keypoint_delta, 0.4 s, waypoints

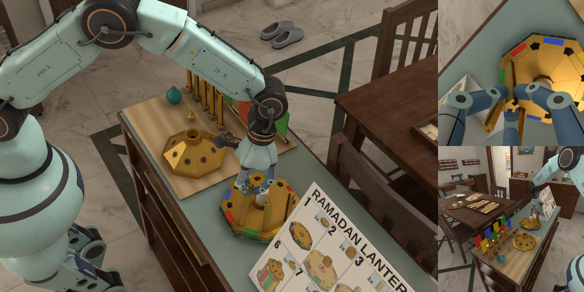R 65 905 692, -13 98 -17, 65 21 73, 10, tips 0 -12 146, 11 6 146, -12 7 146. Base. Camera 1052, -1 74 67, 100 1 0

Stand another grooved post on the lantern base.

R486498484519508523507500509t500509495i487494493m513494493 B500500500
